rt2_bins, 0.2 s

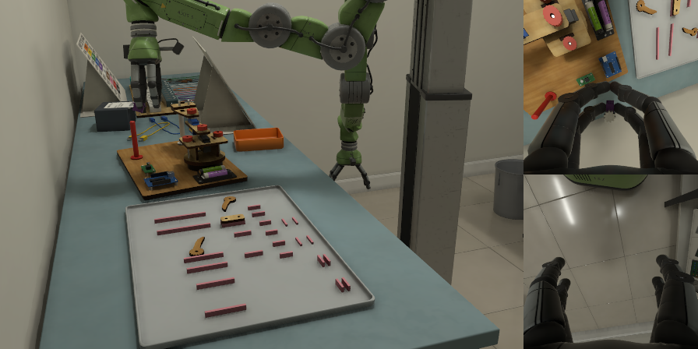R 71 -458 519, 0 0 -100, 99 13 0, 126, tips 18 -74 147, 18 74 147, -18 74 147, -18 -74 147. L 608 258 1026, -2 24 -97, -8 97 24, 0, tips 19 5 146, 18 -8 146, -18 -13 146, -18 12 147. Base. Camera 246 1480 1314, 8 -93 -36, -100 -7 -3

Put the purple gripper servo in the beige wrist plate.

0 128 128 128 128 128 128 0 128 128 128 128 128 128 128 128 128 128 128 128 119 90 128 129 146 81 255 128 128 128 128 128 128 128 128 128 128 128 128 128 128 128
